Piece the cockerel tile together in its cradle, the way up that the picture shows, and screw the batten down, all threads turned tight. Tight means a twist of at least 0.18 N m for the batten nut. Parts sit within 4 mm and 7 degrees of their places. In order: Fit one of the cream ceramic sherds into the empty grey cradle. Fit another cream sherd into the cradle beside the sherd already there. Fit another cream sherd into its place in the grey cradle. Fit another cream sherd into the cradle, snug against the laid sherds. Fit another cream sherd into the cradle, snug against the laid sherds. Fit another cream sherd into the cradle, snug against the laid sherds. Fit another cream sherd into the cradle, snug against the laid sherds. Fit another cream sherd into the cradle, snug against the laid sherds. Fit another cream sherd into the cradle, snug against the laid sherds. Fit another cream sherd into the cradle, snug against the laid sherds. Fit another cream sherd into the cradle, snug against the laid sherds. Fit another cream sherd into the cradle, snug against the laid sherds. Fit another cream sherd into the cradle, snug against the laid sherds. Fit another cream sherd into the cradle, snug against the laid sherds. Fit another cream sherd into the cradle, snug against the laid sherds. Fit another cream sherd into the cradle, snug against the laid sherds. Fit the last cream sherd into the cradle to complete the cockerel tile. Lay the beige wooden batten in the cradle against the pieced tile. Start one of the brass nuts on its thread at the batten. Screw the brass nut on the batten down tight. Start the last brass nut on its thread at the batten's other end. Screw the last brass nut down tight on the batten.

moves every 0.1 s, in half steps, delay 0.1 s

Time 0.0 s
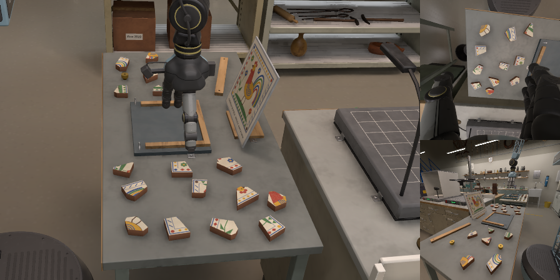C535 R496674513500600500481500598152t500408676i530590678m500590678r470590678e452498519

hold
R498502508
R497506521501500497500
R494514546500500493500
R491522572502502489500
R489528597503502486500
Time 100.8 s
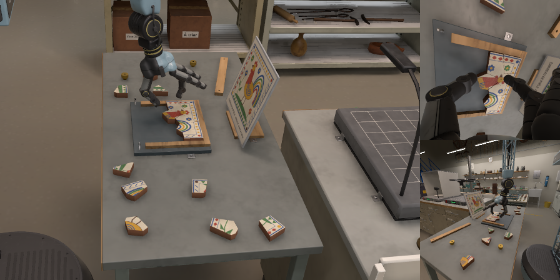C535 R480731641522597507593477527056t500460675i530625657m500540678r470624657e447549638

R475496628498522508500i500501499m500501500r500501499
R477500627499524506500t500496501
R476500625499524506500t500498500
R476500625500522504500
R477498624500522504500
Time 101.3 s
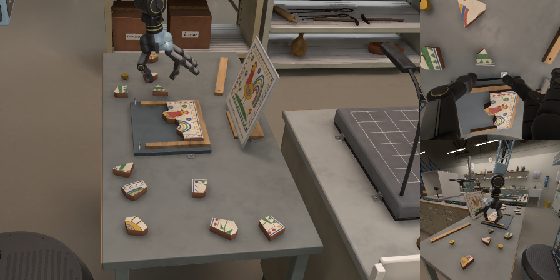C535 R474731676514599501599486506055t500460676i530624657m500538678r470625657e426555656

R476500622500522504500
R477500624500522504500
R477500624500522504500e449558532
R477500624502522503500
R478504621503522505500
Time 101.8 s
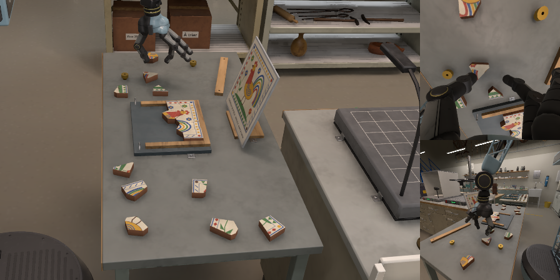C535 R467731710509600498598491484055t500459676i530624657m500538678r470625657e409570666

R479510616503520505500
R481522600503518505500
R485532581503516505500
R491530556504510502500
R497522533504506502500
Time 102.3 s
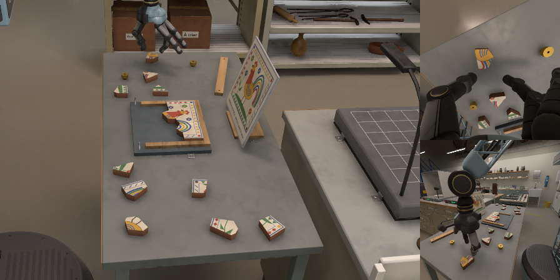C535 R461736737504600497594496467056t500459676i530624657m500538678r470625657e406594667

R500510514
R502504503
hold
hold
hold
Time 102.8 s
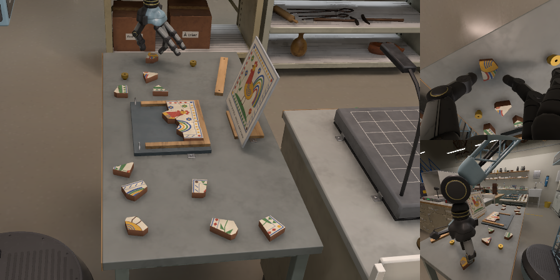C535 R461738741503600499594497465056t500459676i530624657m500538678r470625657e407598666

hold
hold
hold
R498508501
R499518503500502500500
R499530503
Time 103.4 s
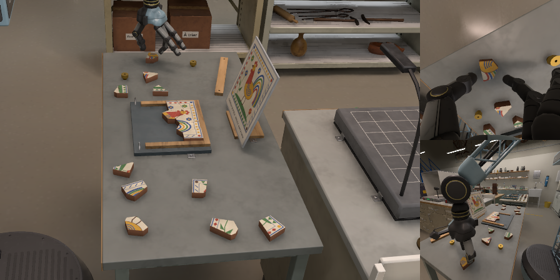C535 R461739741503600499594497465056t500459676i530624657m500538678r470625657e407600666

R499536503500502500500
R500532500
R500524500e510528489
Re509510492
hold
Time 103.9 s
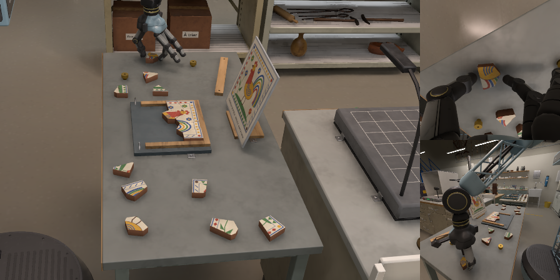C535 R461747741503600498593497464056t500459676i530624657m500538678r470625657e409610663

R500498500
hold
hold
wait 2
Rt500510500i500502498m500490500r500502498
hold
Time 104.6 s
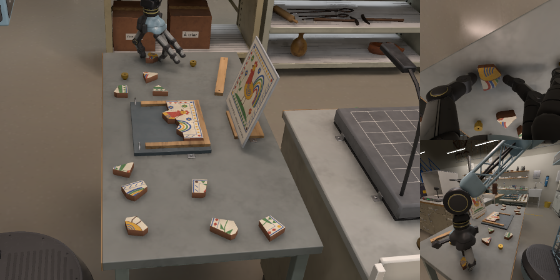C535 R461747741503600499593497464055t500460676i530624657m500538678r470625657e409610663

hold
hold
Rt500503500
Rt500503499m500497500
Rt500504499m500496500
Rt500505499m500494500
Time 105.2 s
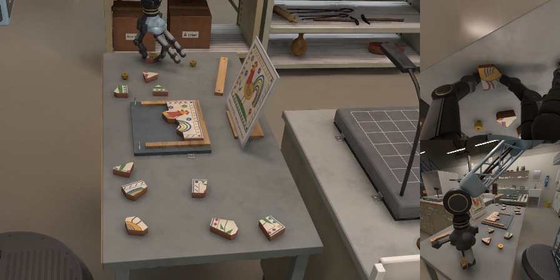C535 R461747741503600499593497464037t500469676i530626655m500530678r470626655e409610663

Rm500493500
hold
Rm500492498
hold
R500498500
R500488500
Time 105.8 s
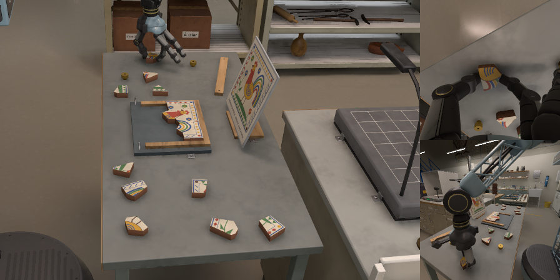C535 R461747741503600499593497464036t500469676i530626655m500529679r470626655e409610663

R501474497
R504456481500496500500
R505444463500492500500
R508444445500486500500
R509456425500480500500
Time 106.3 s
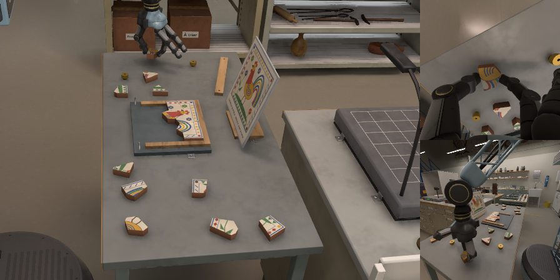C535 R462737736503600499595497468036t500469676i530626655m500529679r470626655e409588666

R514464410500478500500
R516476395498474501500
R516486385497470499500
R518494379497470499500
R518498379498470501500
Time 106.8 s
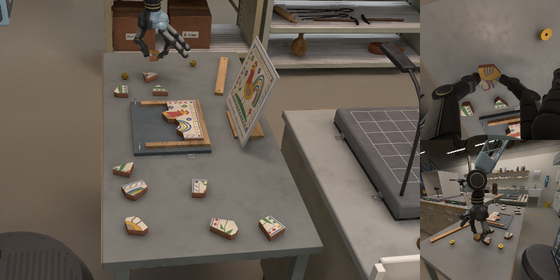C535 R466731709504600501600496493036t500469676i530626655m500529679r470626655e420564661

R518500377498470501500
R518500377498470501500
R519498378498470501500
R519500378498470501500
R519500378498470501500
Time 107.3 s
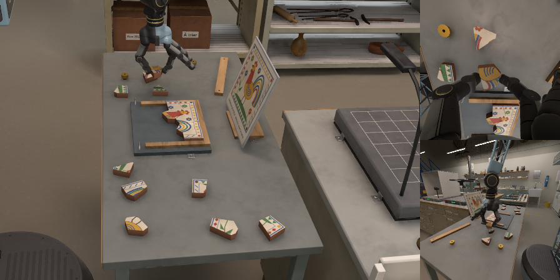C535 R471730676504600501597495522036t500469676i530626655m500529679r470626655e439552646

R518500377498470501500
R518498379499470503500
R517500378499470503500
R519500378498470501500
R519500378500470500500
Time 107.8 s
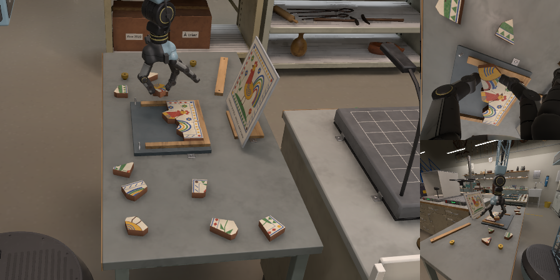C535 R475731642503600502587496550036t500469676i530626655m500529679r470626655e457547625

R517502382500472500500
R516508385498472501500
R515516398498476501500
R513522416498480501500
R508518442498486501500
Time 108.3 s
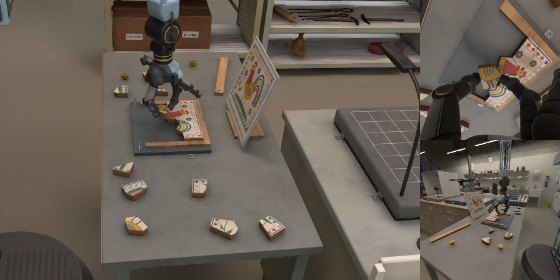C535 R480733612503600502571496570036t500469676i530626655m500529679r470626655e471549606

R506512468500492500500
R501506487
R500502496
hold
hold
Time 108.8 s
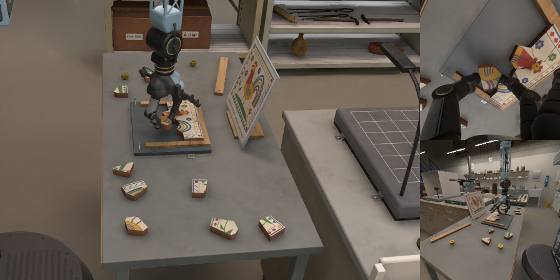C535 R481736606502600503567497574036t500469676i530626655m500529679r470626655e473551602

hold
hold
hold
R501508497
R501518494
R501526497
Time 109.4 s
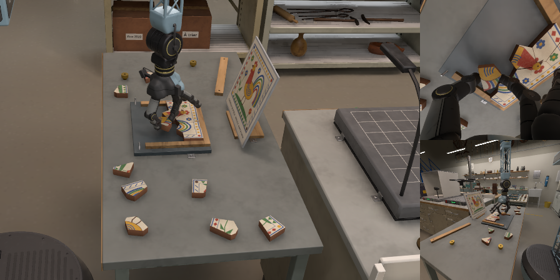C535 R481738605502600502567497574036t500469676i530626655m500529679r470626655e473553602

R500530500
R500528500
R500518500
R499508498
hold
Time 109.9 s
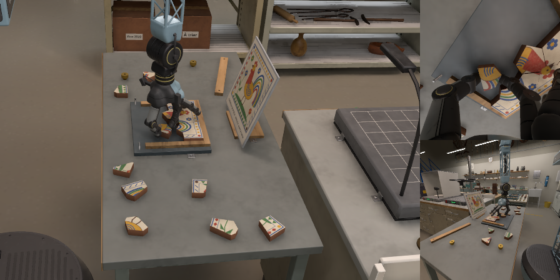C535 R481743605502600502567497574036t500469676i530626655m500528679r470626655e474558603

hold
Rt500500499m500509500
Rm500511500
Rt500501499m500511500
hold
Rt500500501m500500501
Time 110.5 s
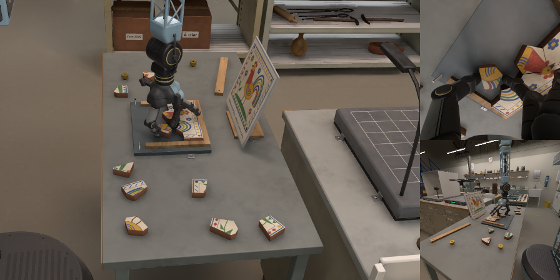C535 R481744605502600502567497574046t500469675i530626655m500539679r470626655e474559603

R500500500m500497500
hold
Rm500499499
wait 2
R500498500505498497500m500501500
R499496498511498491500
R497492495520500483500
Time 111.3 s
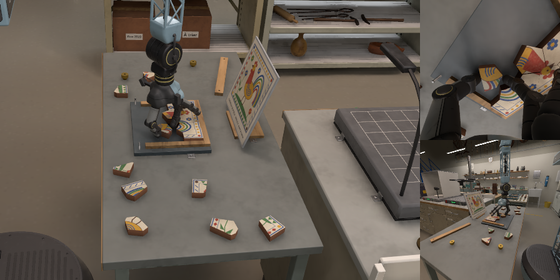C535 R481743605504600505566494575045t500469676i530626655m500538678r470626655e475558602

R494488494527500476500e507506486
R492488491530500473500e514518474
R492490488530500473500
R497494488525500479500
R497496492515500486500
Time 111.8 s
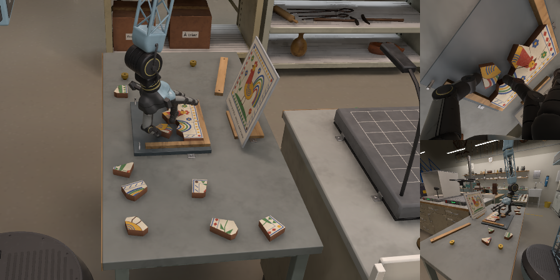C535 R480740604525592528561462569045t500469676i530626655m500538678r470627655e479563595

R498498497507500493500
hold
hold
hold
hold
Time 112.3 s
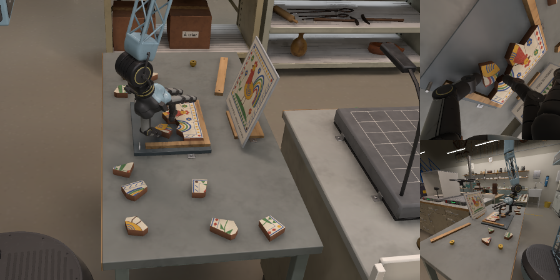C535 R480740603529590533559456567045t500469676i530626655m500538678r470627655e479565593

hold
hold
R507500507
R512502516
R517500522
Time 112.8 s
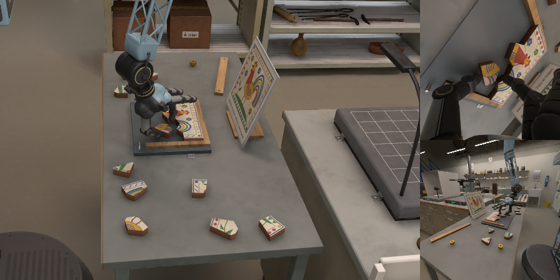C535 R481740604529590533559456567045t500469676i530626655m500538678r470627655e479564594

R518500524t500500499
R521500525
R518500524
R515498519
R509498513
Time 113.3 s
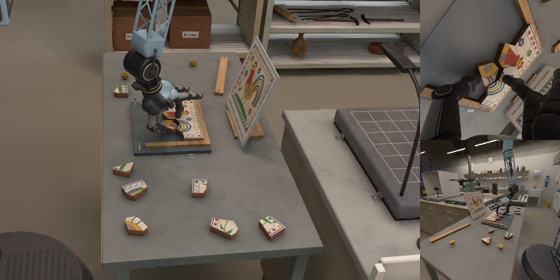C535 R486740611529590533560456567046t500469675i530626655m500538678r470627655e478563596

hold
R501500502t500501501
hold
hold
hold
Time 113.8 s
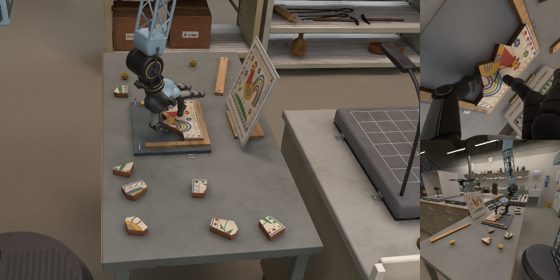C535 R487740612529590533560456567045t500469676i530626655m500538678r470627655e478563597

hold
hold
R497488495t500492500i500499502m500498500r500498502
R496474486498500501500t500489500m500501500
R506464461489498509500t500489500m500502500
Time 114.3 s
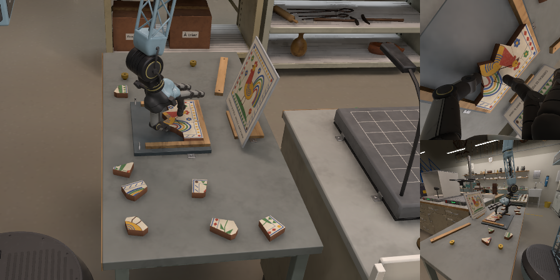C535 R486738611529590533560456567048t500466676i530627655m500538678r470626656e478560596

R520462435480494517500
R534468409479490518500
R543478389479488518500
R547488384484488512500
R544496386491490508500
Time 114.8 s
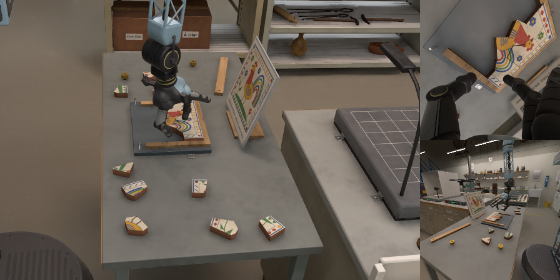C535 R493731589515597519559476578058t500458676i530624658m500540678r470625657e481548575

R540498396496490505500
R537498402495490503500e510500382
R534500409495490503500e503502386
R533500417497492502500
R531500418497492502500
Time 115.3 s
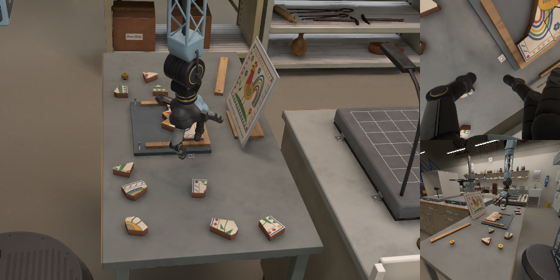C535 R503731562509599515551483584058t500458676i530624658m500540678r470625657e483548541

R533500417497492502500
R533500415497492502500e479516375
R534498412495490503500
R537500402495490503500e473518399
R543500389494490502500e467526393
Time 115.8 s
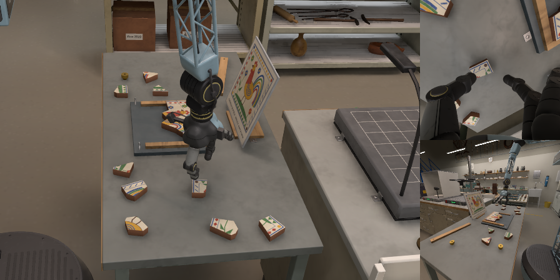C535 R512731538505599511544488589058t500458676i530624658m500540678r470625657e478552509

R544502384494488502500e464532395
R541506383494488502500
R538518397494488502500
R534530412494490502500
R526532436494494502500
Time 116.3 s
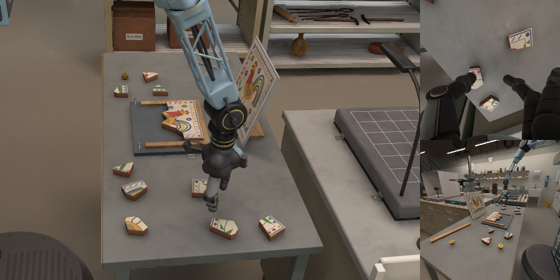C535 R523733509502600506534493594058t500458676i530624658m500540678r470625657e469564486

R517526460496496500500
R507516481
hold
R500500500
hold
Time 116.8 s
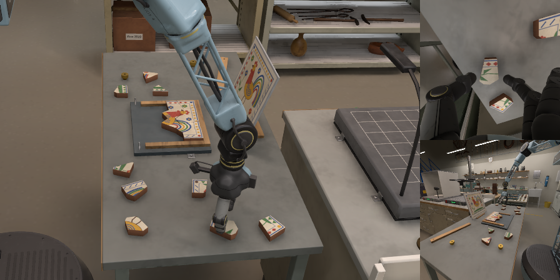C535 R526738500501600504532496595058t500458676i530624658m500540678r470625657e469569484

hold
hold
hold
R499508503
R499518503
R498530501
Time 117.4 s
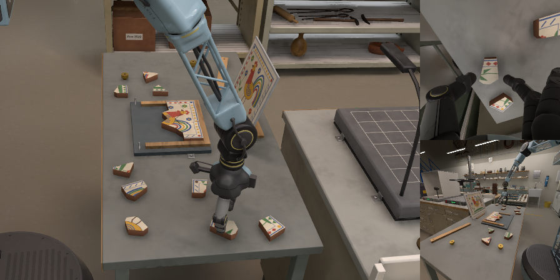C535 R526739501501600504532496595058t500458676i530624658m500540678r470625657e469571485

R500534500
R498530501
R500522500
hold
R498504501
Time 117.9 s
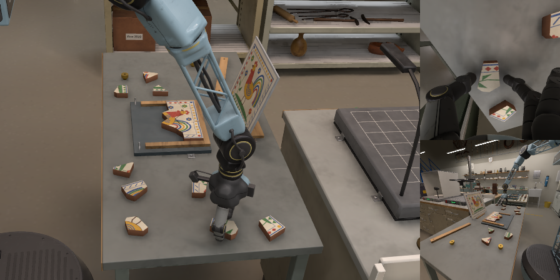C535 R526747501501600504532496595058t500458676i530624658m500540678r470625657e470577486

hold
hold
hold
Rt500509500i500503497m500491500r500502499
hold
Ri500504497
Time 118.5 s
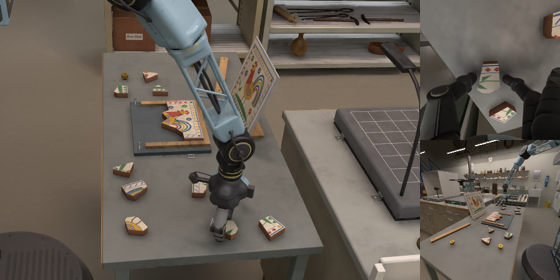C535 R526747501501600504532496595047t500463677i530624658m500534678r470627655e470577486

hold
Rt500503499i500502498r500501499
Rt500505498m500498499r500502498
Rt500506498m500497499
Rt500506498i500499501m500496499
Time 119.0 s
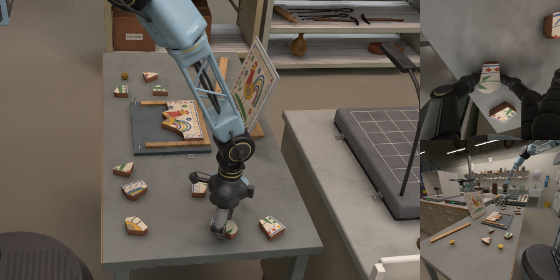C535 R526747501501600504532496595041t500467676i530627655m500532678r470625656e470577486

Rm500495499
Rt500504499m500493498
Rt500503500m500492498
hold
R500496500
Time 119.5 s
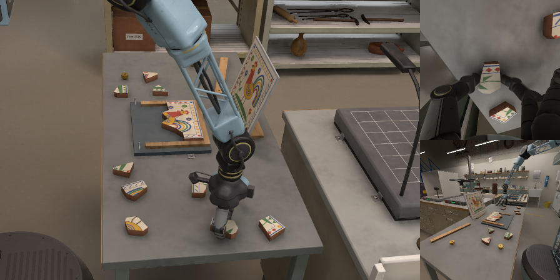C535 R526747501501600504532496595040t500467676i530626655m500531678r470625656e470577486

R500486500
R498474504500502500500
R490456518500506500500
R483440540498510501500
R472442571498516501500
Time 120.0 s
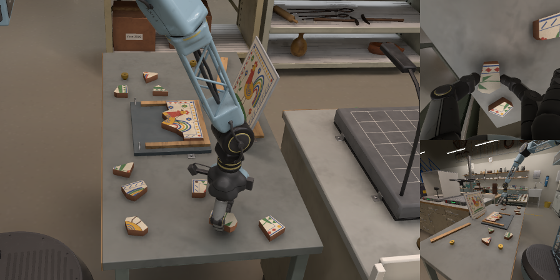C535 R524738505501600503535496593040t500467676i530626655m500531678r470625656e471566489

R461452594500522500500
R454468603500526500500
R454482603501526502500
R456494602499526503500e529472612
R458498598499524503500e525480617
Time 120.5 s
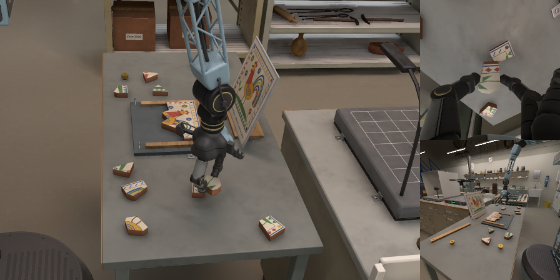C535 R513731532502600503557496582040t500467676i530626655m500531678r470625656e480551518

R457498596500524500500e520482620
R456500597500524500500e515486623
R456500597501524502500
R456500602499524503500
R454498606498524501500
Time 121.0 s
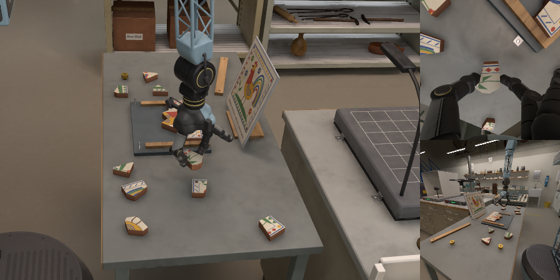C535 R501731559502600503574496567040t500467676i530626655m500531678r470625656e483547552

R453498608500526500500
R451500610500528500500
R450500608500528500500
R451500610500526500500
R451498612500526500500
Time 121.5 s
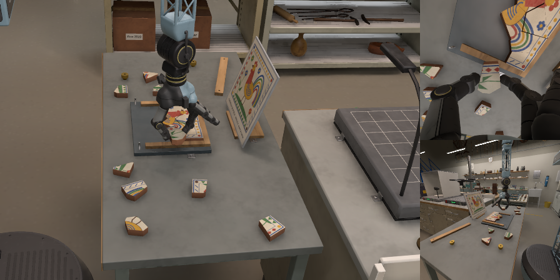C535 R488731589503600502589496545040t500467676i530626655m500531678r470625656e478546587

R450498611498526501500
R451498610500526500500
R451500610500526500500
R452506607500526500500
R456510602500526500500
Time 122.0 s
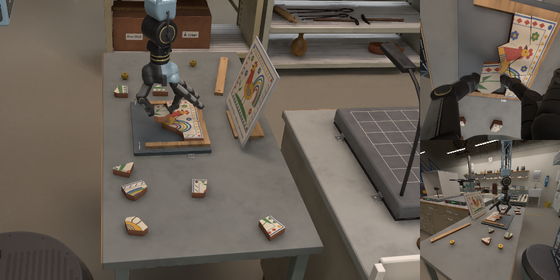C535 R475731619504600500598497521040t500467676i530626655m500531678r470625656e464546616

R460516590500522500500
R468520573502518499500
R478516547503512501500
R488510526503506501500
R497504509
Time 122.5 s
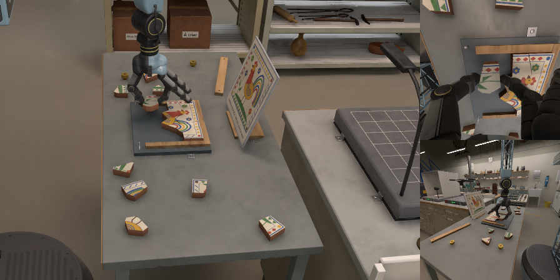C535 R468736636503600500600497506040t500467676i530626655m500531678r470625656e455551630

R498500501500500500500
R500498500
hold
hold
hold
hold
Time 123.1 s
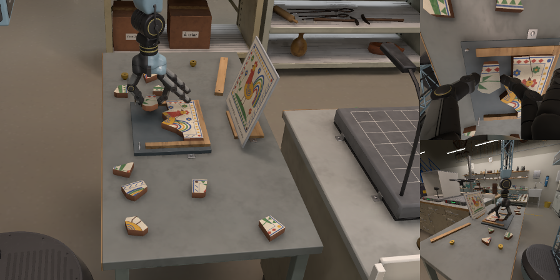C535 R467736636503600500600497506040t500467676i530626655m500531678r470625656e455551630

R499508498
R499516498
R499526498
R500530500
R500526500
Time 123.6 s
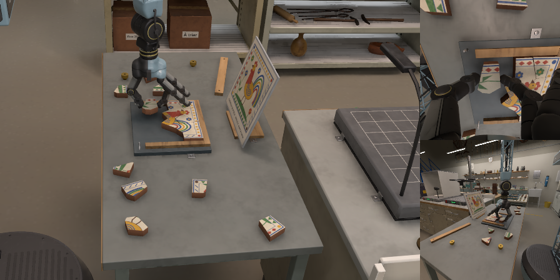C535 R467741636503600500600497506040t500467676i530626655m500531678r470625656e456556631

R500516500
R499508498
hold
hold
Rt500501500m500511500
hold
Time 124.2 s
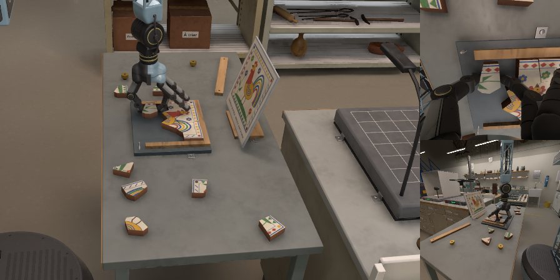C535 R467743636503600500600497506042t500467676i530626655m500532678r470625656e456559631

Rm500511500
Rm500507500
Rm500501500
R500500500t500499500
Rm500498500
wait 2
R500498500500502493500m500499500
